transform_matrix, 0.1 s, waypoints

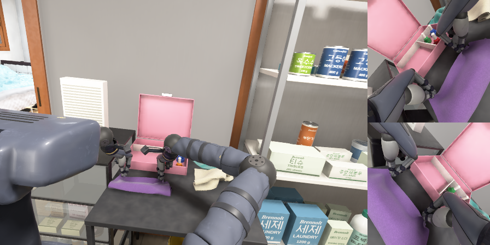R 603 -192 24, -7 -2 -100, 97 24 -7, 0, tips 16 43 125, 24 48 125, 7 47 125, -10 43 56, -22 42 51. L 621 -28 23, -5 4 -100, -86 51 7, 0, tips 15 -44 125, 26 -46 124, 9 -51 126, -10 -43 56, -22 -42 51. Base. Camera -154 -187 545, 94 -10 -33, -7 -99 9
right matrix: -0.238 0.969 -0.066 0.603 0.971 0.237 -0.016 -0.192 0.001 -0.068 -0.998 0.024; gripper: 0.000; thumb: 0.016 0.043 0.125; index: 0.024 0.048 0.125; middle: 0.007 0.047 0.125; ring: -0.010 0.043 0.056; little: -0.022 0.042 0.051
left matrix: -0.509 -0.859 -0.055 0.621 -0.861 0.507 0.037 -0.028 -0.004 0.066 -0.998 0.023; gripper: 0.000; thumb: 0.015 -0.044 0.125; index: 0.026 -0.046 0.124; middle: 0.009 -0.051 0.126; ring: -0.010 -0.043 0.056; little: -0.022 -0.042 0.051
base: 0.000 0.000 0.000

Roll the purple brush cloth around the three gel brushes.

right matrix: -0.239 0.969 -0.058 0.611 0.971 0.239 -0.009 -0.195 0.005 -0.058 -0.998 0.024; thumb: 0.017 0.066 0.116; index: 0.020 0.038 0.120; middle: 0.005 0.038 0.119
left matrix: -0.508 -0.860 -0.049 0.631 -0.861 0.507 0.033 -0.030 -0.004 0.059 -0.998 0.023; thumb: 0.017 -0.067 0.116; index: 0.020 -0.038 0.121; middle: 0.006 -0.040 0.120; ring: -0.011 -0.042 0.056; little: -0.021 -0.041 0.051
